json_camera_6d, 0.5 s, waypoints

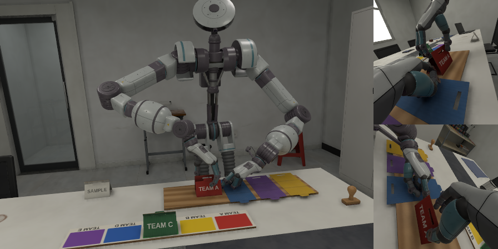R 87 248 1129, -2 96 27, 82 17 -55, 58, tips 22 19 154, 30 98 155, 6 97 155. L 215 314 1188, -39 89 25, 67 9 73, 0, tips 44 -96 117, 40 -136 150, 7 -50 81. Base. Camera 564, -6 -98 -21
{"right": {"position": [0.087, 0.248, 1.129], "rotation": [0.577, -0.206, 0.790, 0.816, 0.174, -0.551], "gripper": 0.058, "thumb": [0.022, 0.019, 0.154], "index": [0.030, 0.098, 0.155], "middle": [0.006, 0.097, 0.155]}, "left": {"position": [0.215, 0.314, 1.188], "rotation": [-0.628, -0.451, 0.634, 0.674, 0.092, 0.733], "gripper": 0.000, "thumb": [0.044, -0.096, 0.117], "index": [0.040, -0.136, 0.150], "middle": [0.007, -0.050, 0.081]}, "base": [0.000, 0.000, 0.000]}

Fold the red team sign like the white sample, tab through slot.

{"right": {"position": [0.089, 0.262, 1.126], "rotation": [0.578, -0.207, 0.789, 0.816, 0.174, -0.552], "gripper": 0.058, "thumb": [0.021, 0.019, 0.153], "index": [0.030, 0.097, 0.154], "middle": [0.006, 0.097, 0.155]}, "left": {"position": [0.216, 0.320, 1.191], "rotation": [-0.637, -0.448, 0.628, 0.682, 0.052, 0.729], "gripper": 0.000, "thumb": [0.044, -0.096, 0.117], "index": [0.036, -0.126, 0.153], "middle": [0.007, -0.050, 0.080]}, "base": [0.000, 0.000, 0.000]}
